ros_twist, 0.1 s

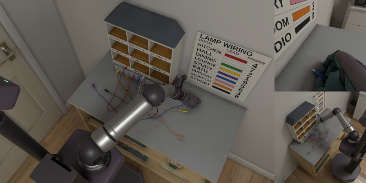R 704 -231 -3, 50 -2 -87, -5 -100 0, 4, tips 18 32 106, 18 59 108, 7 43 74, -10 40 66, -21 39 59. Base. Camera -88 -370 1327, 43 30 -85, 51 -86 -5

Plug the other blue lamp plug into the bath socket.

twist: {linear: {x: 0.000, y: 0.000, z: 0.000}, angular: {x: 0.00, y: 0.00, z: 0.00}}
gripper: {position: 0.000}
thumb: {thumb_x: 0.007, thumb_y: 0.084, thumb_z: -0.030}
index: {index_x: 0.010, index_y: -0.061, index_z: -0.028}
middle: {middle_x: 0.000, middle_y: 0.000, middle_z: -0.021}
ring: {ring_x: 0.000, ring_y: 0.000, ring_z: 0.000}
little: {little_x: -0.003, little_y: -0.001, little_z: -0.011}
cmd_vel: {linear: {x: 0.000, y: 0.000}, angular: {z: 0.00}}
